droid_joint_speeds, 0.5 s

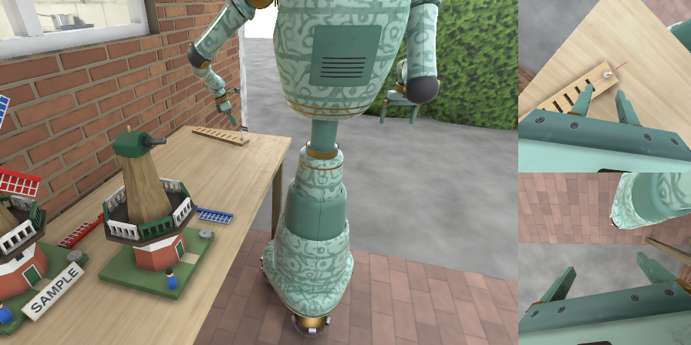R joints -37 -1 18 133 150 119 126, 134 -320 959, -1 0 -100, 0 100 0, 110. L joints 11 50 -38 69 98 -61 113, 344 394 862, 10 -35 -93, -97 -25 -1, 42. Torso joints 547. Base. Camera -1047 192 1402, 86 5 -51, 5 -100 -1

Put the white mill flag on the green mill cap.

[0.00, 0.00, 0.00, 0.00, 0.00, 0.00, 0.00, 0.00, 0.14, -0.38, -0.04, -0.54, -0.13, 0.13, -0.27, 0.62, 0.000, 0.000, 0.000, 0.000]
